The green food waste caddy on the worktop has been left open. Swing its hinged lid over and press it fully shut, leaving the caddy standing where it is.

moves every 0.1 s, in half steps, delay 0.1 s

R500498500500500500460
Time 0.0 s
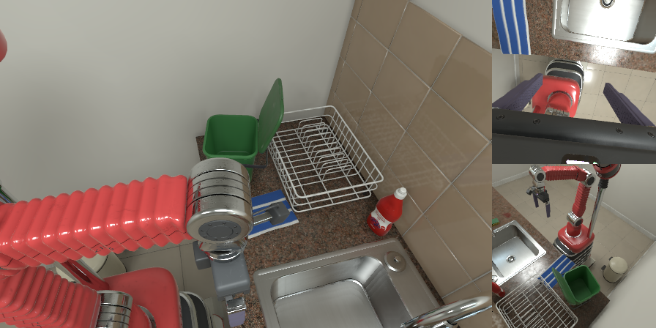C550 R497637297500600500524500403128

R504494518501494498460
R513490548504486493460
R523484586506476489500
R529478617508468484460
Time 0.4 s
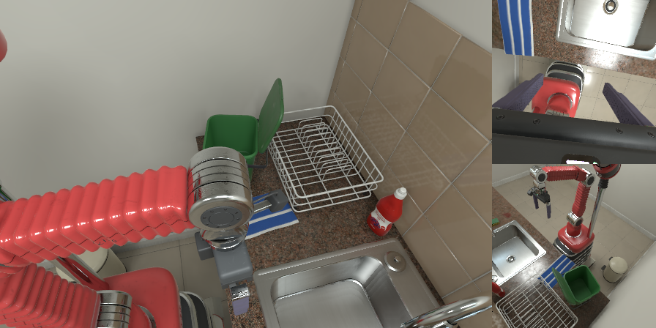C550 R498636304503600501530501405121

R536474634509462482460
R535474640510460481460
R537476641510460481466
R534474642510462481500
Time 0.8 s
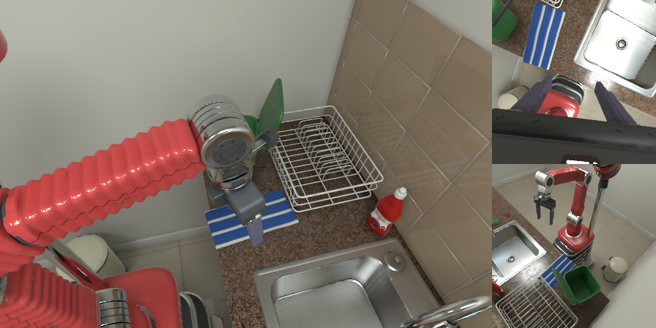C550 R505631330513599508554500416085

R536476643512462481500
R536476643512460481500
R536478643512460481500
R536478643510460481500
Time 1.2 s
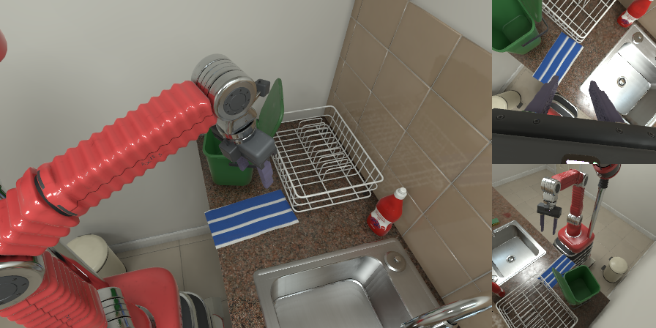C550 R512627359522596519574496433064

R533480644510460481500
R533482644511460479500
R535484645513460480500
R535486645512460481500
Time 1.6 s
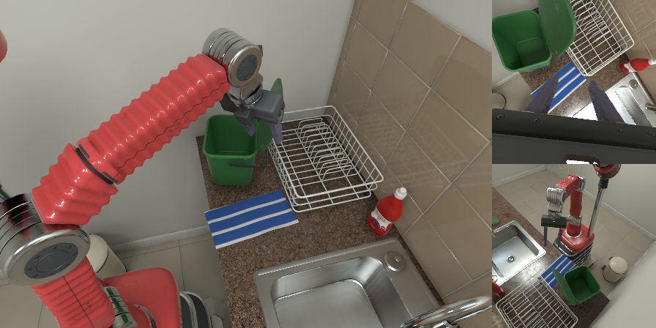C550 R518624387527591531589489455064

R533488644510460481500
R533490644510460481500
R531494636510462481500
R529498621511466483500
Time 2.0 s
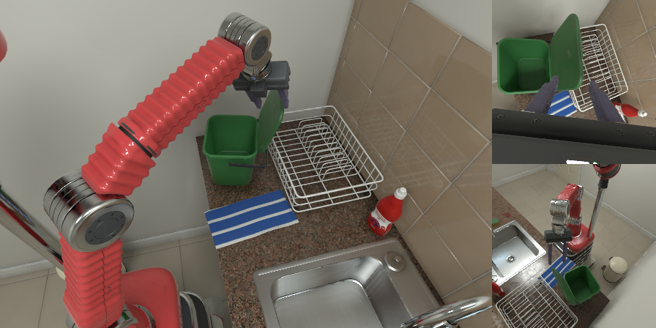C550 R525622416528585544596479480064

R521498597509472487500
R517500570507480490500
R511500544505488494500
hold
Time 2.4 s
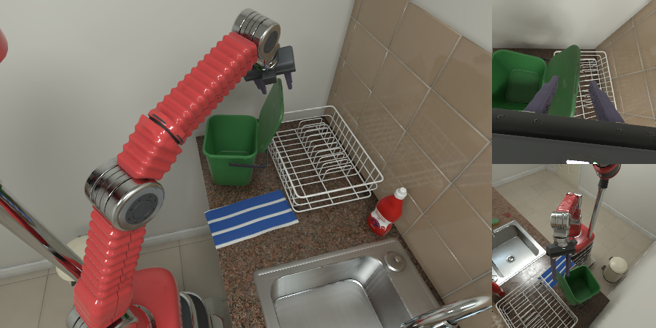C550 R528622434526581552596472496064

R502496505501498498500
hold
R500498500
hold
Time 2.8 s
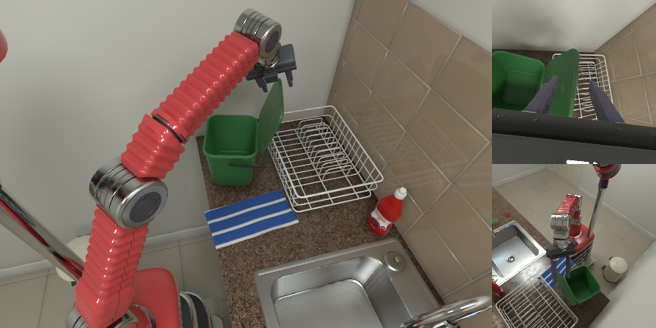C550 R529622436526580553596471497064

hold
R499496497
hold
hold
hold
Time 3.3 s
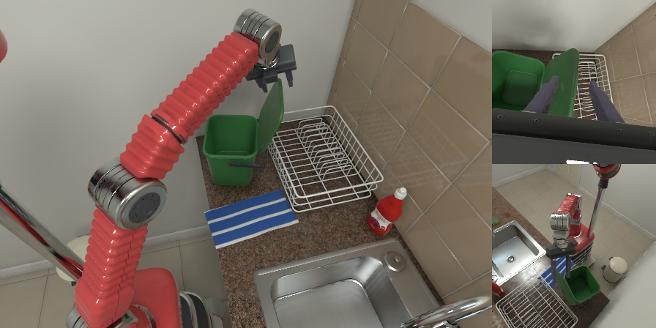C550 R529622435526580553596471497064

R511516506
R519538510500498500500
R524556515
R517556516
R494538511499500497500
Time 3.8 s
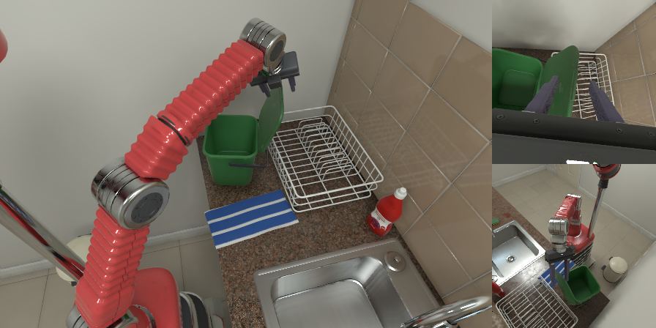C550 R532629437525581554596471498064

R468514506
R441494501497502492500
R425494501494502490488
R407492501492502485500
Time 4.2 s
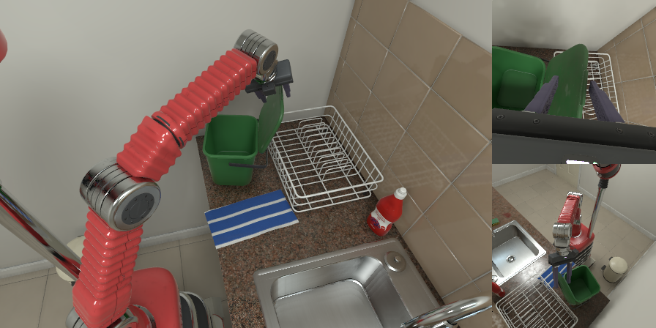C550 R527634439528580553595469498064

R400498502490504481500
R394504501488506476500
R395514502484506474500
R402532501484508471500
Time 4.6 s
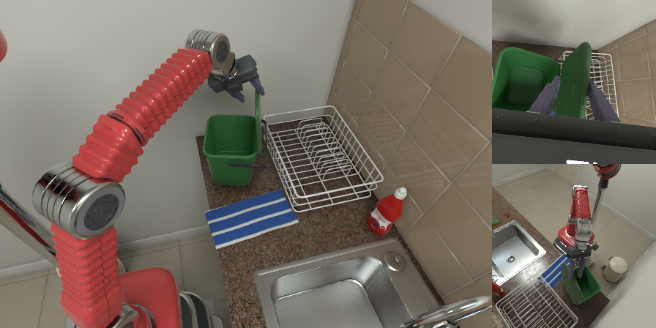C550 R508634439540579547590456497052

R411550501485508472500
R419566500488508476500
R426572499489506478500
R437574499490506484500
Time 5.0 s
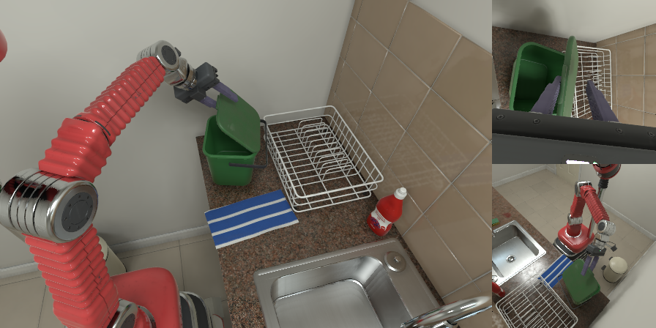C550 R489643439557573537579439498052

R449568498493504487500
R461558497496504491500
R467548498497502494500
R476536499497502496500
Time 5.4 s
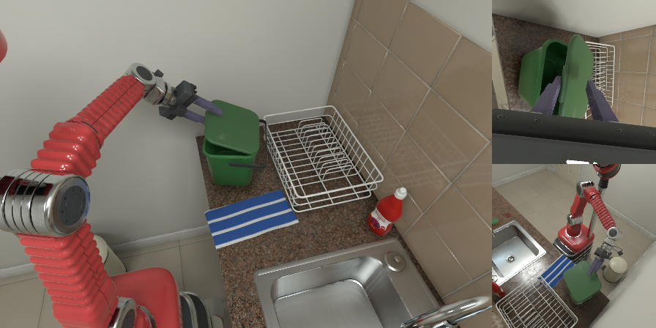C550 R479657438566568531572431498052

R483526498
R492512498498500499500
R498504499
hold
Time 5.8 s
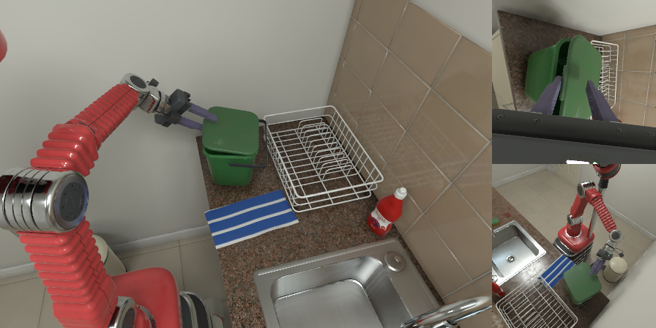C550 R475663438568567530571429498053

R500498500
hold
R498500499
R496504500
R493508501
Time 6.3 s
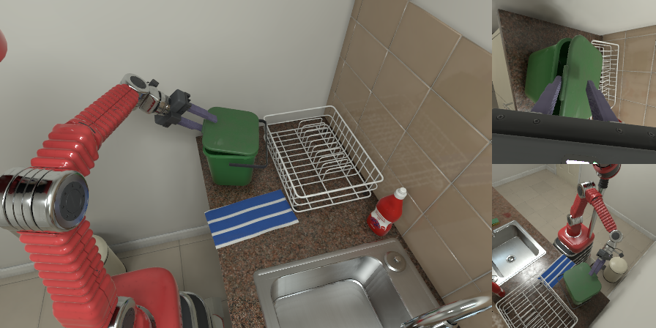C550 R475664438568567529571429499052

R493508501
R493508501
R494508499
R494508499
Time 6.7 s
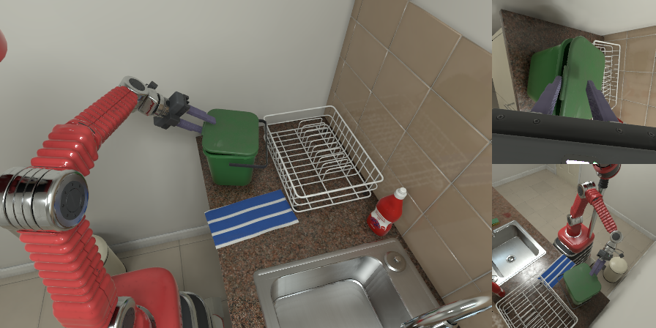C550 R473666438568567529571429499052

R494508499
R493508501
R496510500
R497510501
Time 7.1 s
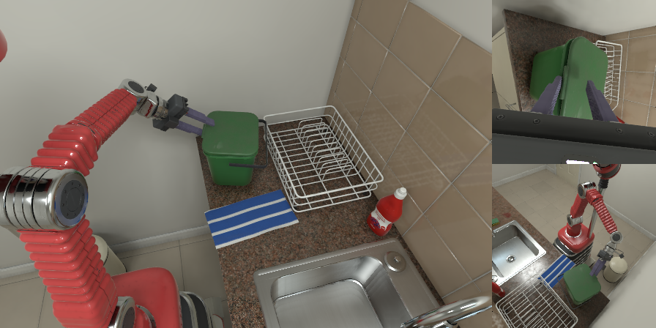C550 R472668438568567529571429499052

R500510500
R500508500
R500508500
R498510499
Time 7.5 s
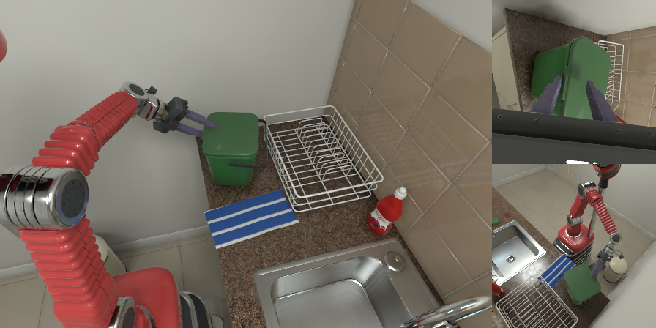C550 R472671438568567529571429499052

R498510499
R500510500
R500510500
R500512500
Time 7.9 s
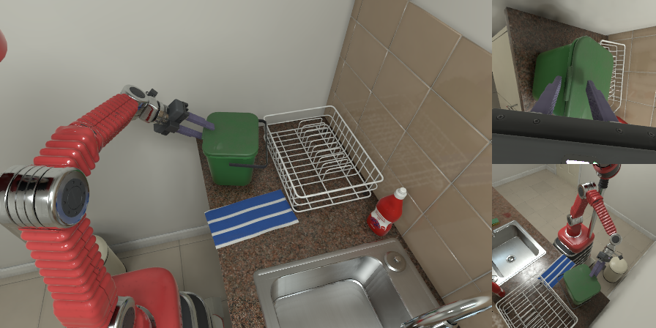C550 R472673438568567529571429499052

R500510500
R500510500
R500510500
R500510500
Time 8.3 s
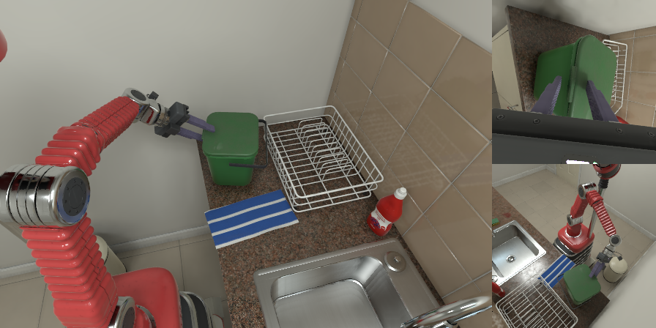C550 R472675438568567529571429499053

R498516499
R498520499
R500498500499500502500
hold
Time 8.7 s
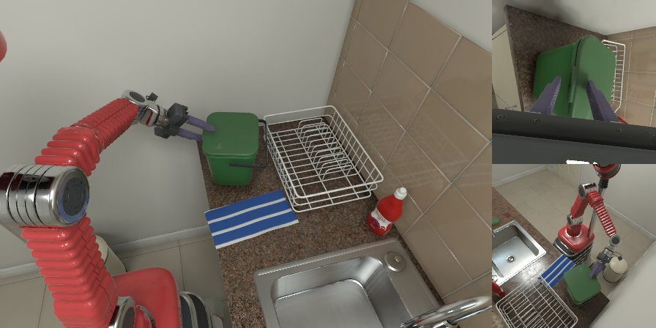C550 R472675438569566530569428498054

hold
hold
hold
hold
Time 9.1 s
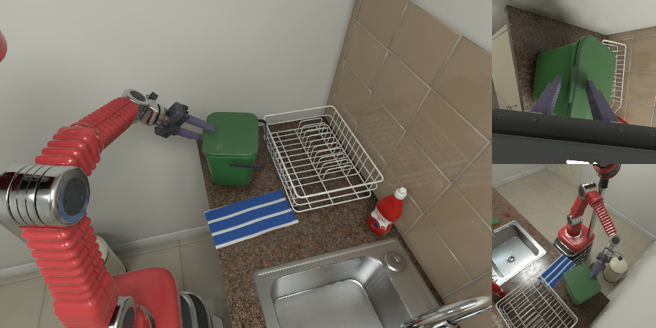C550 R472675438569567529570429499053

R486484493501500503540
R469468486501500503540
R450448478500500500540
R441438476500500500540
R439424475500500500540
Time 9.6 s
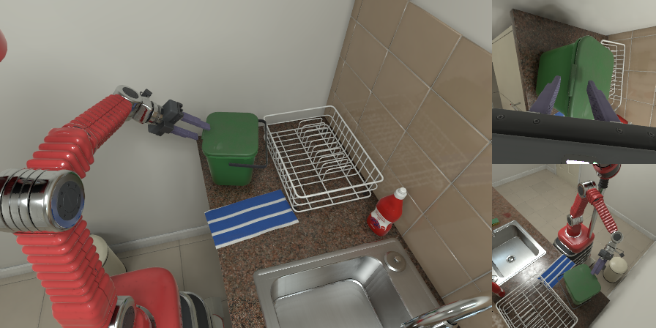C550 R467670436568567530571429499060

R447416477500502500540
R457426482500502500540
R470446489499500502540
R485470494
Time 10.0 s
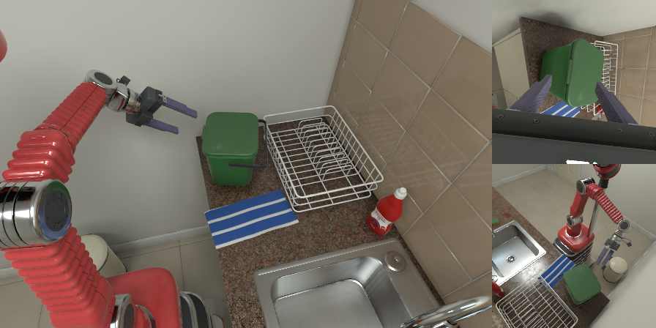C550 R456655431568567530571429498096

R495486497
hold
hold
hold
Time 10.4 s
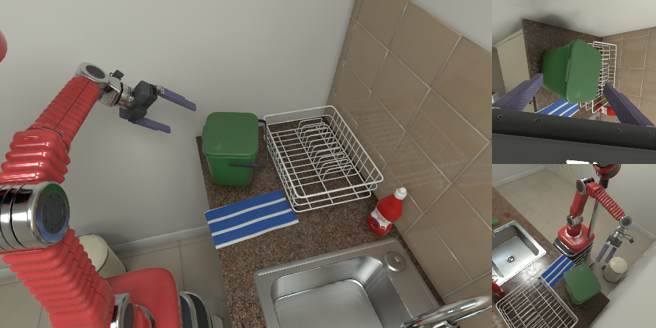C550 R454651430568568530571430499127

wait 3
R501500503
hold
R500498500
hold
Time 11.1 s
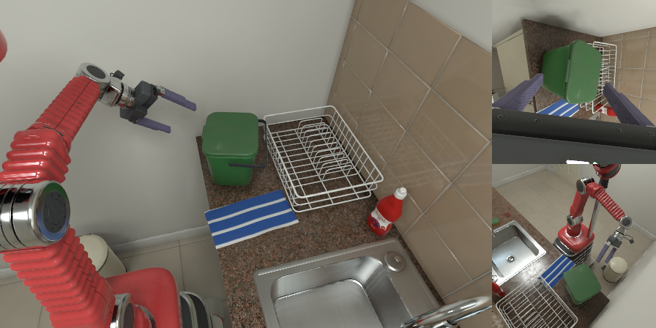C550 R454652431568568529571430499127

hold
hold
hold
hold
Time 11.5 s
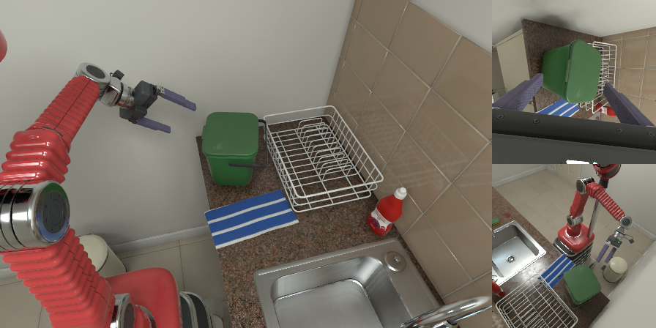C550 R454651430568568530571430499127

hold
hold
hold
hold
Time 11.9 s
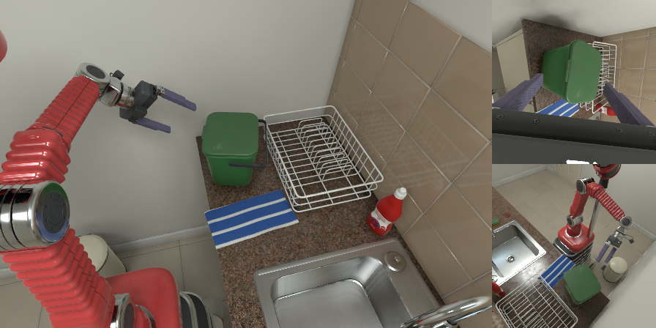C550 R454651430568568530571430499127

done
